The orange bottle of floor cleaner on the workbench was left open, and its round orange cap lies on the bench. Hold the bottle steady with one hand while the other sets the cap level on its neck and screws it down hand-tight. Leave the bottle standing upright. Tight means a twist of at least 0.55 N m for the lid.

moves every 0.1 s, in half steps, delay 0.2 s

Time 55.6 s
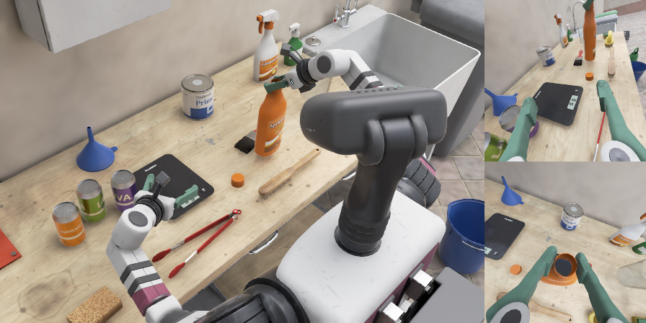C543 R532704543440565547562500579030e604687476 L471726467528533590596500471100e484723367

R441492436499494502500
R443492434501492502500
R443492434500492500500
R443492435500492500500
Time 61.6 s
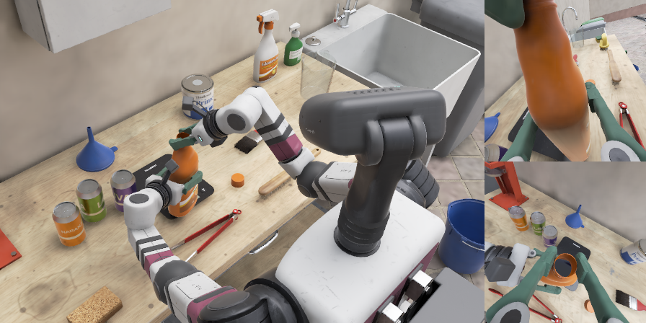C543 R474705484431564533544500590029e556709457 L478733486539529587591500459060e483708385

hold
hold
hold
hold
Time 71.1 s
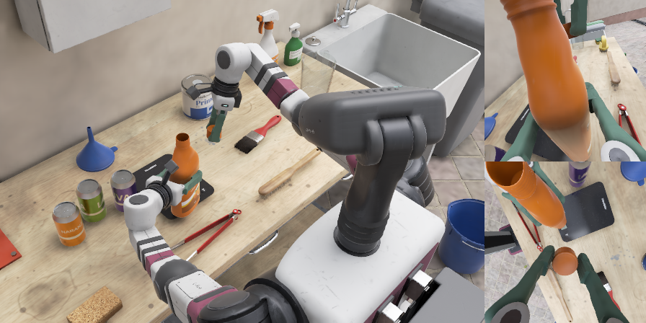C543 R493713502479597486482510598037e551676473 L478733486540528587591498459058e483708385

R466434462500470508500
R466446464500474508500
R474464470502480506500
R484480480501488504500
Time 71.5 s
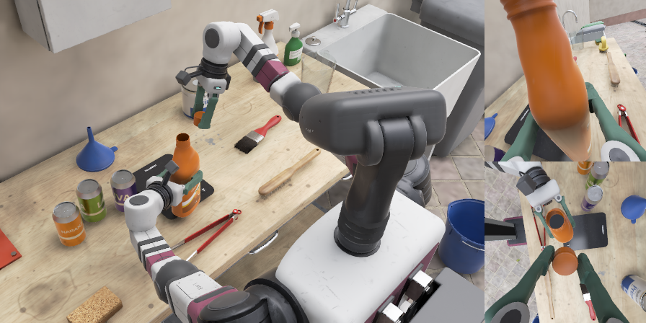C543 R486697494478596480458509590037e544664471 L478733486540527588591498459058e483708385

R493492490
hold
hold
hold
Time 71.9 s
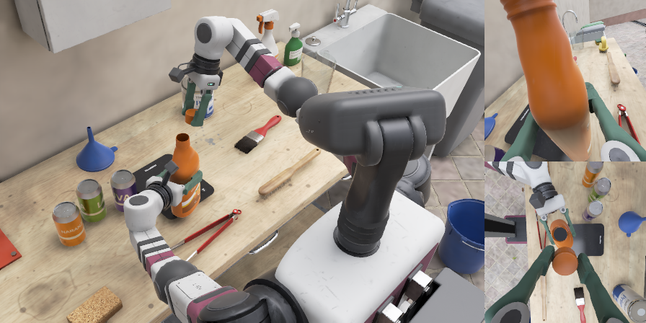C543 R482694491478595479451508587037e541658469 L478733486540527588591498459058e483708385

hold
hold
R500498492502496501500
R496502487503492503500
R489506476504488505500
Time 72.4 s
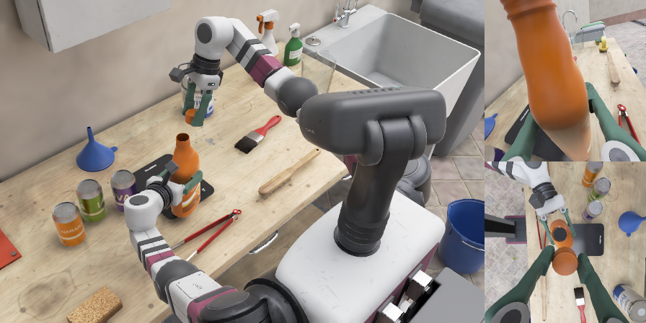C543 R482694491478595479451508587037e541659469 L478733486540527588591498459058e483708385

R485510469502486508500
R486512467502484508500
R488510468502486508500
R493510477502490506500
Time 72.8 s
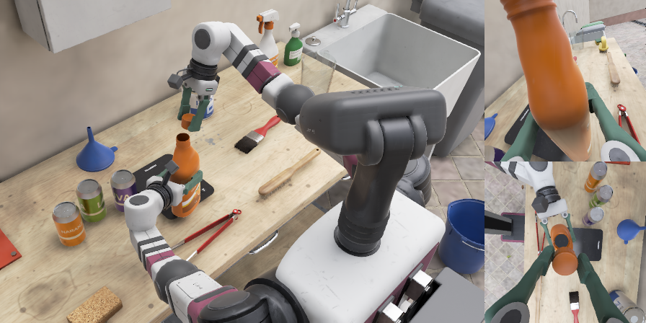C543 R479696487476595479444504583037e540664468 L478733486540527587591498459058e483708385

R499512488
R500510492
R498508492
R498504492503500497500
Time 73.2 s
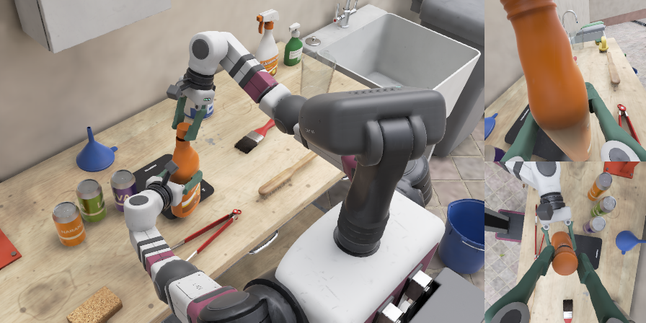C543 R477698483474594478437500578037e540670467 L478733486540527588591498459058e483708385

R498502492507500494500
R498502492511500488500 L501494496
R500504494514500483500
R501502496513500486500
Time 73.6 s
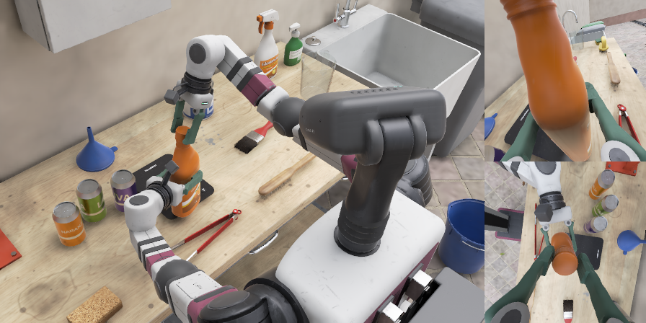C543 R476700482476595480437500578037e539670466 L478733486540527588591498459058e483708385

R501500498510500491500
R503500497505500494500
hold
R504496499
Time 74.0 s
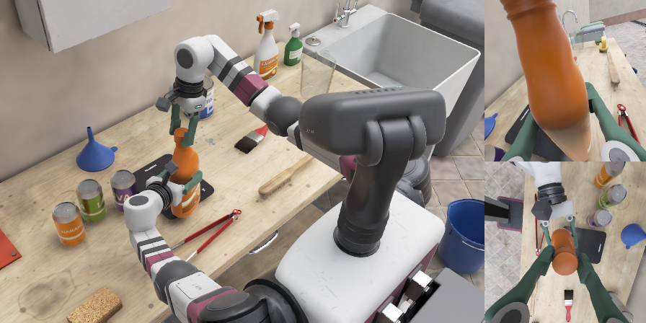C543 R476701482486598489437500578037e535668463 L478733486540527588591498459058e483708385

hold
hold
R503502495
R503506497
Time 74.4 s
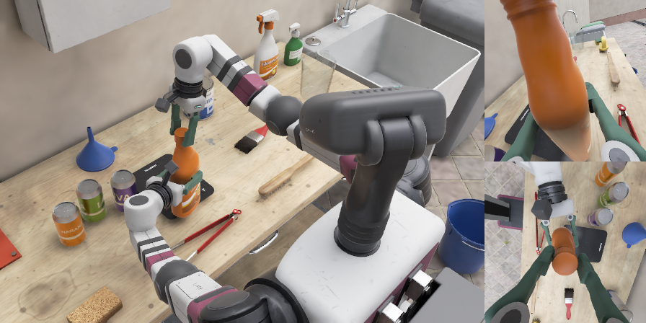C543 R476701482487598489437500578037e535667463 L478733486540527587591498459058e483708385

R503508497503500497500
R504508499505500494500
R503504497509500489500
R503500497514500483500
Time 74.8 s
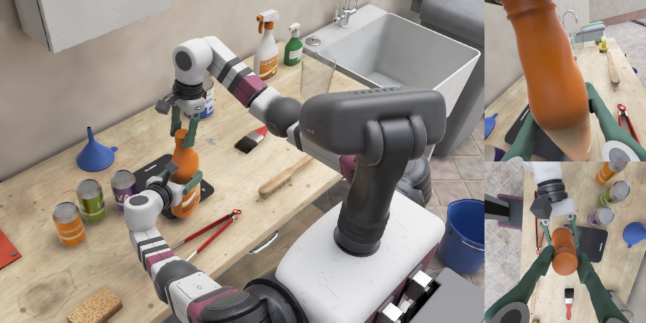C543 R476703482488599490437500578037e535668463 L478733486540527587591498459058e483708385

R503498495514500483500
R503498495509496489500
R505498496505480494500
R506498498503460497500
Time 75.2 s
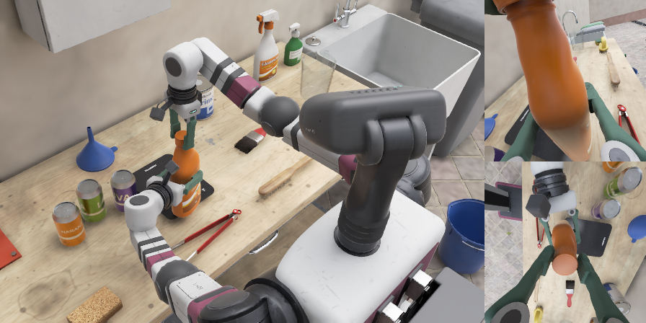C543 R476704482497600498437500578037e531665460 L478733486540527588591498459058e483708385

R506498498501436498500
R505498494499412498500
R502498493500402500500
R502498493500402500500
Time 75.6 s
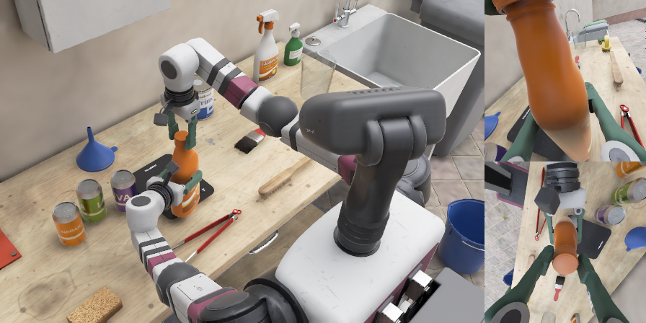C543 R477704482500600500419500559038e531664459 L478733486538527589592499461058e484709384

R505498494498402501500 L503494495
R505498494498404501500
R507498496500422500500
R507500494499442498500
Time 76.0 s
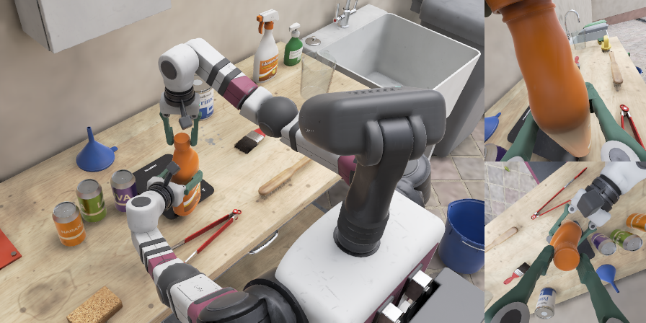C543 R476704482500600500400500493038e531665459 L478733486538526589592500460058e484709384

R506502492498466499500
R506504492498488499500
R508504491498512499500
R508502491498536499500
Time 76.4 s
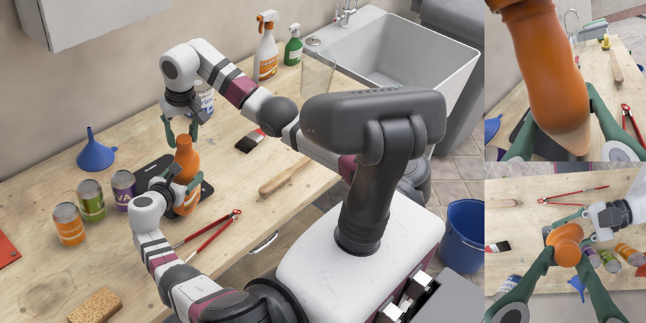C543 R476704483499600501411500455037e531665459 L479733486537527589592503461058e485710384

R507502494498568499500
R506504492498590499500
R504502493498598499500
R504502493498600499500
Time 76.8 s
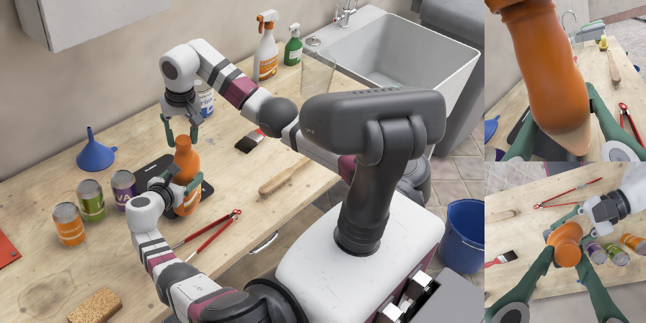C543 R476704483499600501402499481037e531665459 L479734485540526588591501459058e484709384

R504502493499602498500
R503502495499602498500
R503502495498602499500
R503500495498602499500
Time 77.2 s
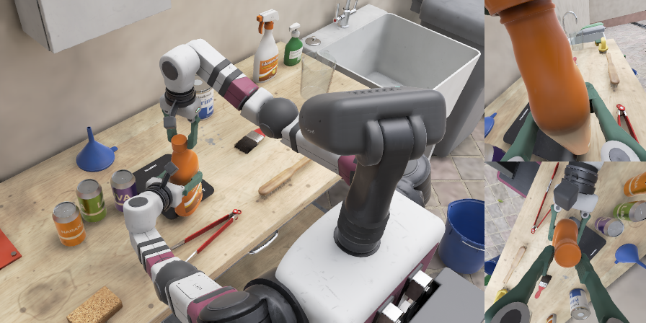C543 R476705482499600501415499552037e531666459 L478733485541526588591496459058e483708385

R503500495498602499500
R501500498498602501500
R501500498498602501500
R502500499498602501500
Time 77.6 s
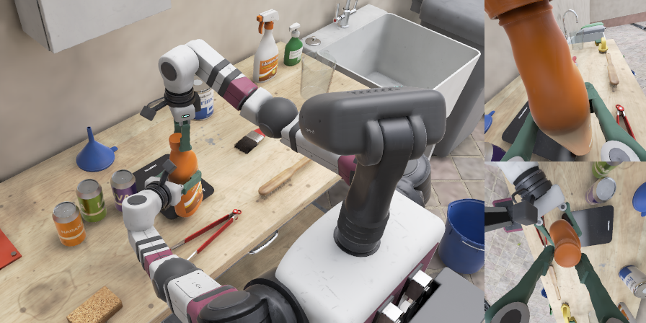C543 R477705482500600501474499596037e531665459 L478733486541528587591494459058e482707385

R500500500501602502500
R500498500501602502500
R501498502501602502500
R501498502502602501500
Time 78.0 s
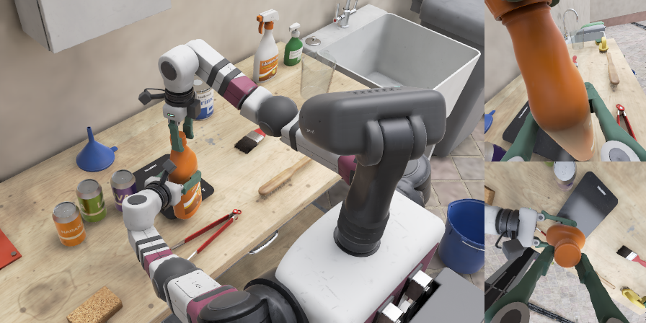C543 R477705482501600500547500588037e531664459 L477734486540528587591494459058e482707386

R502498501502602501500
R502498501502602501500
R503498503502602501500
R503498503502602501500
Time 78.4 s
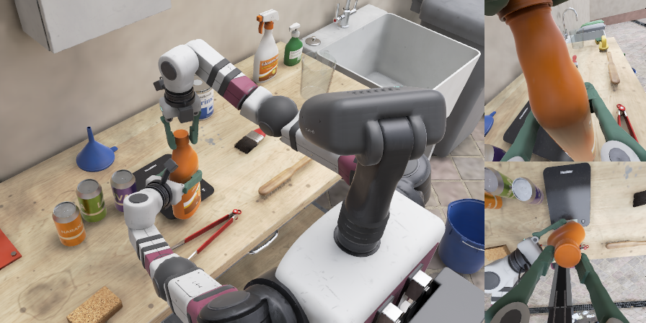C543 R477705482501600499595500532037e531664459 L478733486540529587591496459058e482707386

R504498501502602499500
R506498500500602500500
R506498498501602502500
R506498498502600501500
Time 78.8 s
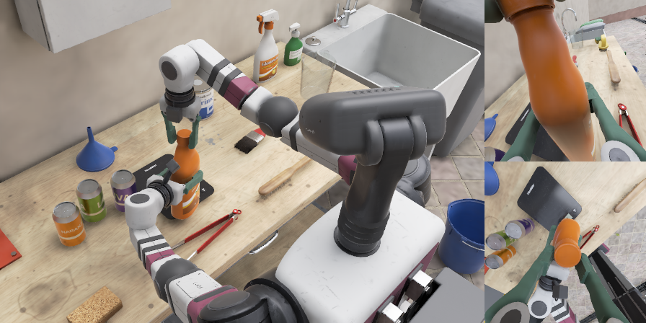C543 R477705482500600500591499459037e531664459 L479733486540528587591500458058e483707385

R506500498502582499500
R508500498499560498500
R507498496499536498500
R507498496499518498500
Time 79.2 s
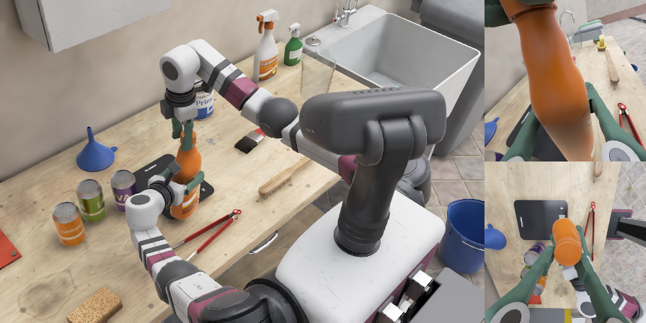C543 R477705483499600500546501411035e531665459 L480733486541527587590502456058e483708385

hold
hold
R510498493499524498500
R510498493499542498500
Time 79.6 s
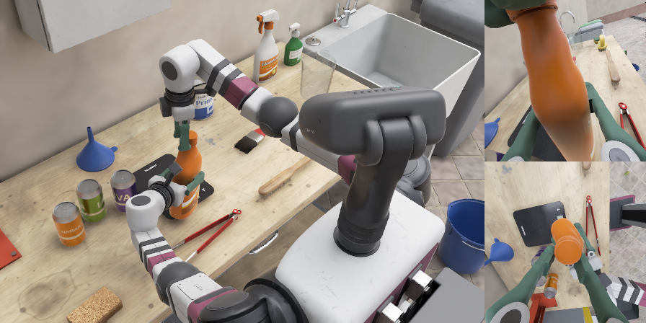C543 R476705483499600501532501405033e531665459 L479733486540527588590504457058e484709385

R508500493498532499500
L489498499492494488500
hold
hold
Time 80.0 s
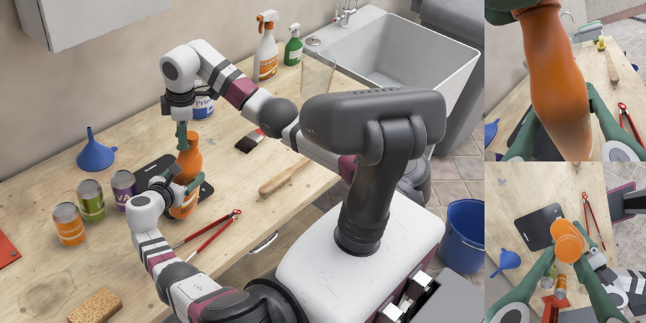C543 R476705483499600501516501401031e531666459 L480733485541526587590504456058e484709385

R510500493497506497531
hold
hold
hold
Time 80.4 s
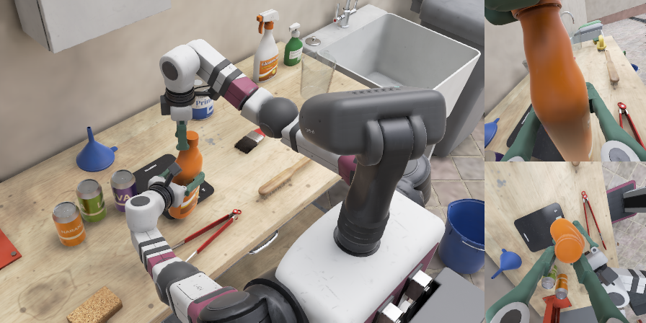C543 R476705483499600501515501401030e531665459 L480733485541526587590503456058e484709385

R509500495499506498500
hold
hold
hold
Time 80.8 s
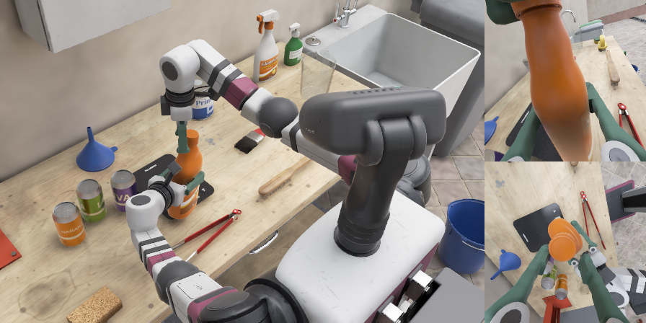C543 R476705482499600500514501401052e531666459 L479733486541527587590501457058e483708385

R507498496499492498500 L494494495
R507498496499472498500 L494494495502496491500
R506498498500446500500 L494492495503496491500
R504498499500420500500 L496492495506498492500
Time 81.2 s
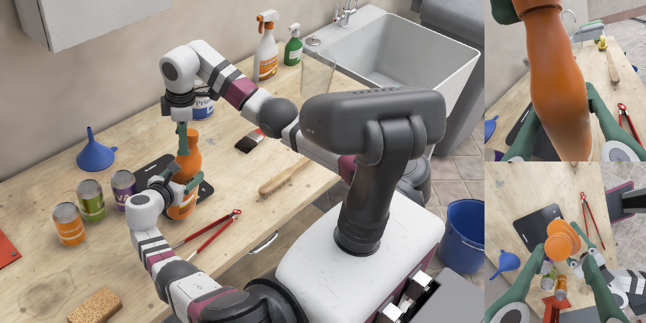C543 R477705482500600500517500401062e531666459 L479733486540527587591500458058e483708385

R503498497500404500500 L500490494508500493500
R503498497500400500500 L502490493509500495500
R503498497500400500500 L503492495508500498500
R501496498501398502500 L503494495506500498500
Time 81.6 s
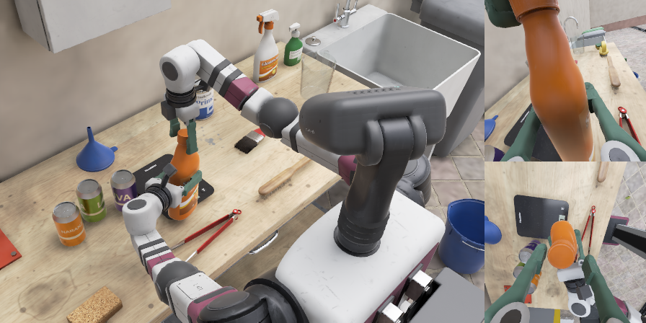C543 R477705482500600500567500426061e531666459 L478732485541521589591497459058e483709385

R501496498501398502500 L503494497504500499500
R503498497500398500500 L501494498
R503498497500398500500
R501498496500398500500
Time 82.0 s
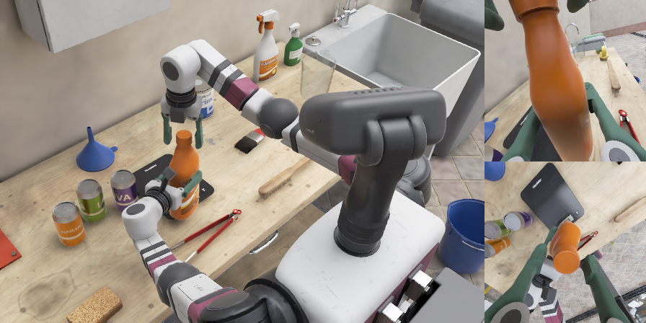C543 R477705482500600500600500494061e531666460 L478732485541516590591497459058e484709384

R501498496500400500500
R501496496500400500500
R503496497500410500500
R503498497500430500500
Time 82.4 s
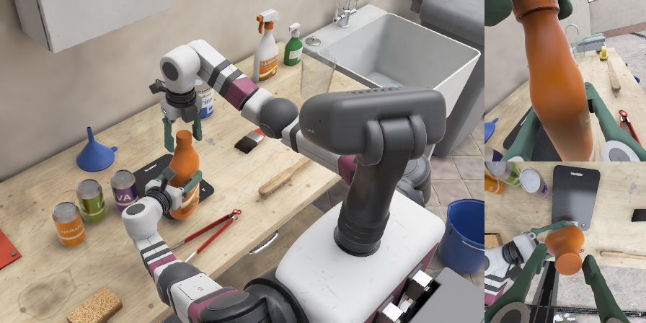C543 R477705482500600500575500566061e531666460 L478732485541516590591497459058e484709384

R501498498501456504500
R499498498502482508500
R499498498503496512500
R499498498506500519500
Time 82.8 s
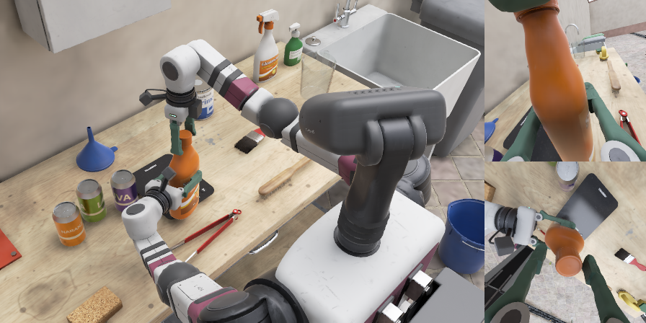C543 R477705482499600500531500595061e531666460 L478732485541516590591498459058e484709384

R498498499508500527500
R499498498511500530500
R499498496512500534500
R499498496510500535500
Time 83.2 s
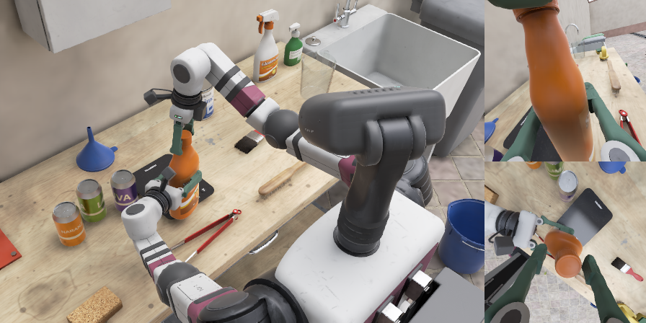C543 R476705483485599504529500596061e536677462 L478732485541516590591497459058e484709384

R497496497510500535500
R496496495510500535500
R497496497510500535500
R497496497510500535500
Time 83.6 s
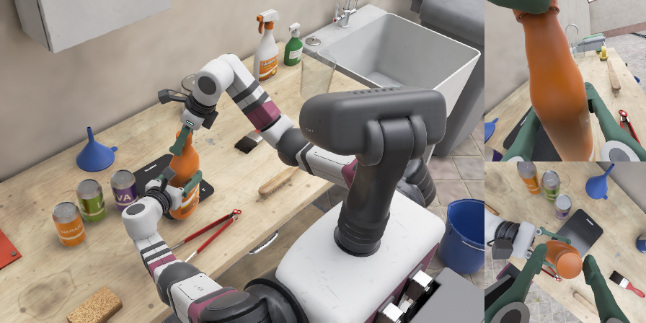C543 R475705483460591512529500596061e544690463 L478732485541516590591498459058e484709384

R497496497510500535500
R499494496510500533500
R500494494508500527500
R501496496506500519500
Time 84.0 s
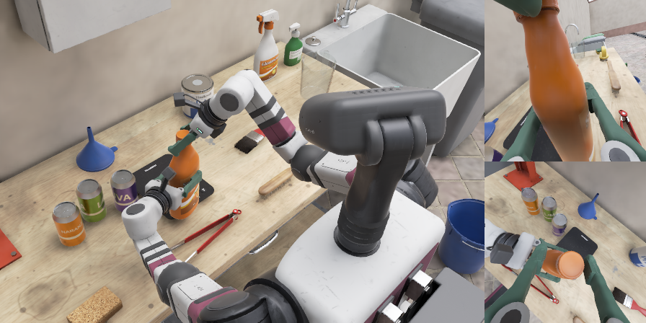C543 R474705483438576519530500596061e553702462 L478732485541516590591498459058e484709384

R501496496503500512500
R501496496502500506500
R501498498
hold
